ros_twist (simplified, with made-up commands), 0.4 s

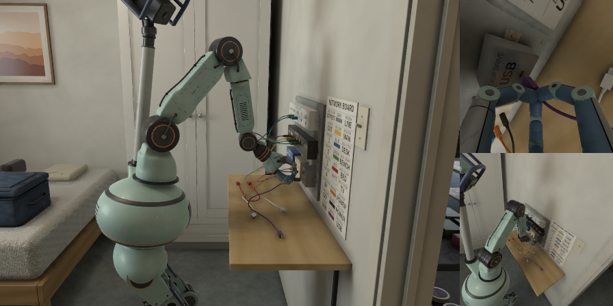R 505 -11 917, 73 -16 -66, -62 23 -75, 0, tips 0 -7 131, 8 3 134, -8 3 134. Base. Camera -144 -1226 1344, 29 93 -23, 96 -30 1

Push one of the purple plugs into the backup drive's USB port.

twist: {linear: {x: 0.014, y: -0.005, z: -0.001}, angular: {x: 0.00, y: 0.00, z: 0.00}}
gripper: {position: 0.004}
thumb: {thumb_x: 0.000, thumb_y: 0.000, thumb_z: 0.000}
index: {index_x: 0.000, index_y: 0.000, index_z: 0.000}
middle: {middle_x: 0.000, middle_y: 0.000, middle_z: 0.000}
cmd_vel: {linear: {x: -0.001, y: 0.000}, angular: {z: 0.001}}
